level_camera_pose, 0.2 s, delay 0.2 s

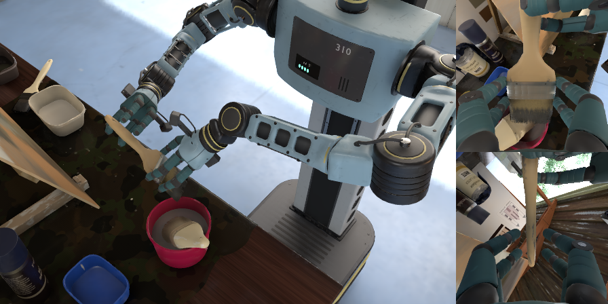R -219 683 660, -20 -21 -96, 74 -67 0, 33, tips 19 -25 131, 19 24 131, -19 24 131, -19 -24 131. L -139 764 621, -74 67 0, 20 22 96, 70, tips 19 42 131, 19 -44 131, -19 -43 131, -19 41 131. Camera 985, 0 75 66, 100 0 0
R445671415480479404574433500033t500500500i500500500m500500500r500500500 L465691405426567500520522596070t500500500i500500500m500500500r500500500

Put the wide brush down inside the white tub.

R445671415480479404574433500018t500509500i500492500m500494500r500508500 L465691405426567500520522596055t500484498i500525497m500524497r500477497
